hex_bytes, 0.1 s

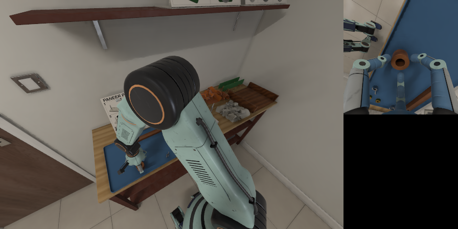R -184 660 253, 0 100 -1, -50 0 86, 51, tips 0 -33 146, 29 17 147, -29 16 147. Base. Camera 712, 0 71 70, 100 0 0

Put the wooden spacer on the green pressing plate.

7FC7FB83F800800800A49800800800800800800800800800800800800
